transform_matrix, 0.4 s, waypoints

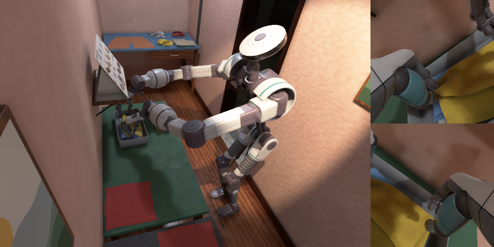R 833 -396 98, 1 1 -100, 99 14 1, 22, tips 21 36 153, 30 79 154, 6 79 154. L 810 -193 69, 10 -1 -99, -99 4 -10, 0, tips 21 -44 154, 32 -64 155, 7 -64 154. Base. Camera 861 1038 1110, -27 -74 -62, -96 29 7
right matrix: -0.140 0.990 0.009 0.833 0.990 0.140 0.011 -0.396 0.010 0.011 -1.000 0.098; gripper: 0.022; thumb: 0.021 0.036 0.153; index: 0.030 0.079 0.154; middle: 0.006 0.079 0.154
left matrix: -0.036 -0.994 0.100 0.810 -0.999 0.035 -0.005 -0.193 0.002 -0.100 -0.995 0.069; gripper: 0.000; thumb: 0.021 -0.044 0.154; index: 0.032 -0.064 0.155; middle: 0.007 -0.064 0.154
base: 0.000 0.000 0.000

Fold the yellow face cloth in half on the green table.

right middle: 0.006 0.080 0.154
left matrix: -0.036 -0.994 0.100 0.802 -0.999 0.036 -0.005 -0.196 0.002 -0.100 -0.995 0.068; thumb: 0.025 -0.077 0.141; index: 0.028 -0.041 0.146; middle: 0.007 -0.055 0.150
